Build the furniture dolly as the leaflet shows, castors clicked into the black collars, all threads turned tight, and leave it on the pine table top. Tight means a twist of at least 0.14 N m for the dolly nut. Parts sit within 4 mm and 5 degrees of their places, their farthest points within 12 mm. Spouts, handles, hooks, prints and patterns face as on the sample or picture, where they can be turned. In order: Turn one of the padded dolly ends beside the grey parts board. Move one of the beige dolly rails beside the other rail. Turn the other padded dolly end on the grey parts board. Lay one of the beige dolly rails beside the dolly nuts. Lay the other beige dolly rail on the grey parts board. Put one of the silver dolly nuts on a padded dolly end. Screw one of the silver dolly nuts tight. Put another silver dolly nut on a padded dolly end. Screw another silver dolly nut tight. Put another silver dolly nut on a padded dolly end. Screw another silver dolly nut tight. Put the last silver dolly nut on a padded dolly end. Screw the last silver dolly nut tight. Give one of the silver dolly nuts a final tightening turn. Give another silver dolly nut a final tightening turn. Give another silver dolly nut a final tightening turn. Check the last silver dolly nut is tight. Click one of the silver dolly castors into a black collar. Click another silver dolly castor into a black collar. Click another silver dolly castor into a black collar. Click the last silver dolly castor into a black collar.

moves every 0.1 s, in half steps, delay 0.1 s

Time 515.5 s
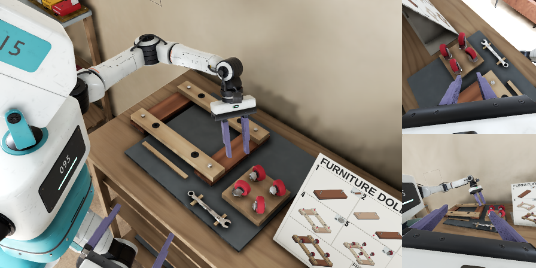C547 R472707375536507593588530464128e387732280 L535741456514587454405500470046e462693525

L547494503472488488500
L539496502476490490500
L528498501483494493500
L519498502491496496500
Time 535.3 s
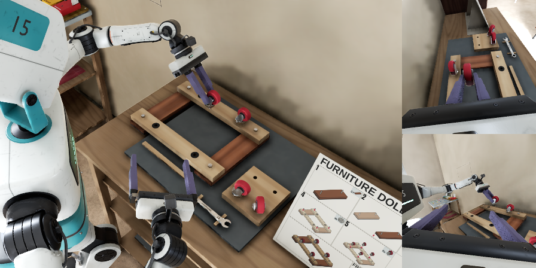C547 R477707421485507599595530513128e450732296 L513732507551573455434500425028e405698543

L491510551
L488518567499504497500
L485526581499506497500
L482534586499504497500
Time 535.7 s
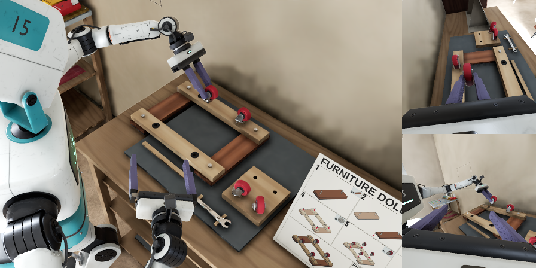C547 R477707421485507599595529513128e450732296 L511734517551572453432500426028e403699543

L484532576499504497500
L487528560
L493520541500502500500
L497514523
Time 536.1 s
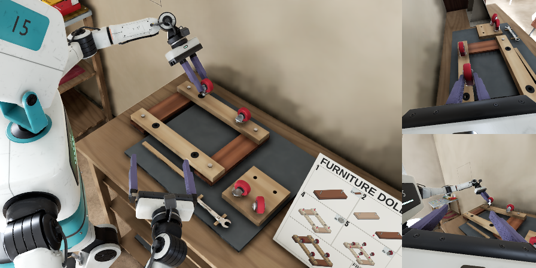C547 R477707421485507599595530513128e450732296 L508741534551571451430500428028e403701543

L499506508
hold
hold
hold
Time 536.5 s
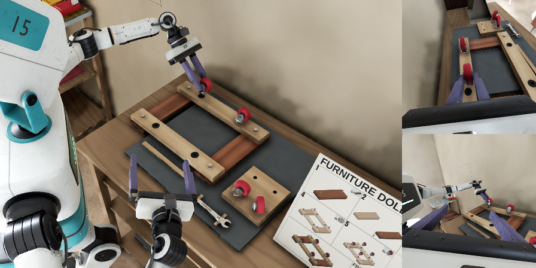C547 R477707421485507599595530513128e450732296 L507743537550571450430500429028e404702543

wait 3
L499502508
L495506517
L491512525
L492518529
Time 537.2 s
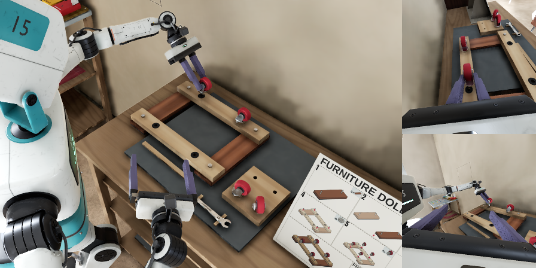C547 R477707421485507599595529513128e450732296 L507744539550571450430500429028e404702543

L495518522
L498518510
L499516502
L500514500
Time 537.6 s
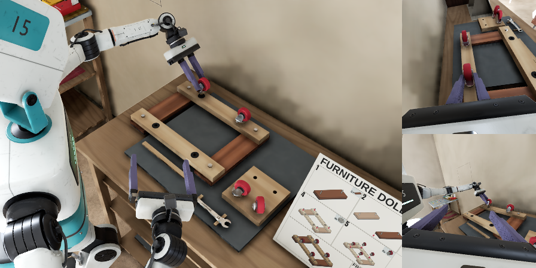C547 R477707421485507599595530513128e450732296 L506748543550571450430500429028e405703542

L500510500
L500506500
hold
hold
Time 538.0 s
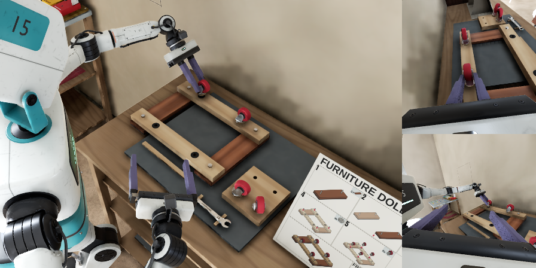C547 R477707421485507599595530513128e450732296 L506750543550571450430500429028e405704542

L500500500
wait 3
L500504500
L501514498
L501520498
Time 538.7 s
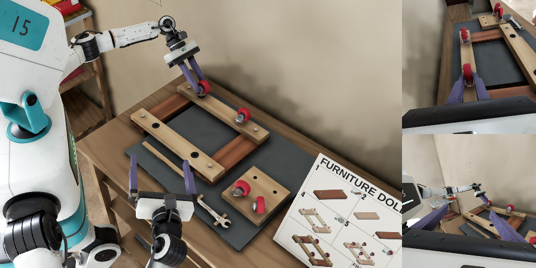C547 R477707421485507599595529513128e450732296 L506751543550571450430500429028e405704542

L500518500
L500514500
L500518500
L500522500
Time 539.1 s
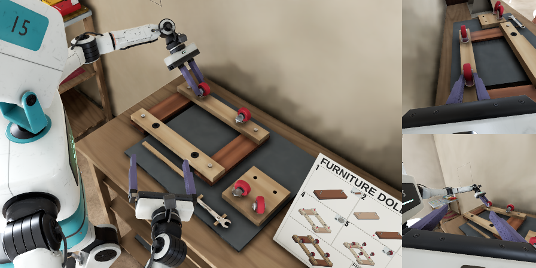C547 R477707421485507599595529513128e450732296 L506753543551570450430501429028e405705542

L500528500
L500532500
L500538500
L503542499
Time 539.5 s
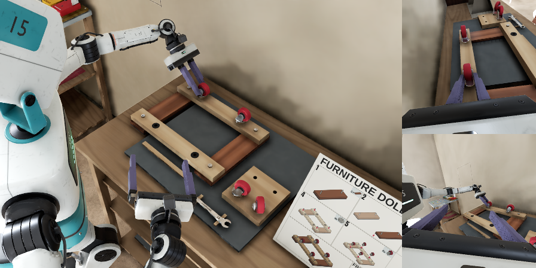C547 R477707420485507599595529513128e450732296 L506753543551570450430500429028e405706542

hold
hold
L500532500
L500522500
hold
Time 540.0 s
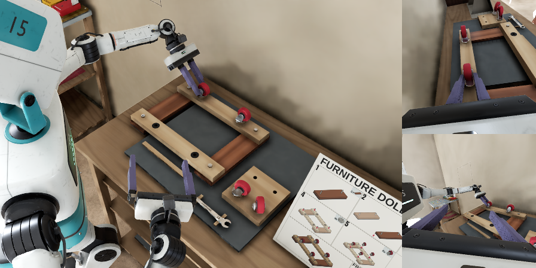C547 R477707420485507599595529513128e450732296 L506753543551570450430500429028e405706541

hold
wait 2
L500510500
L500500500
L500498500
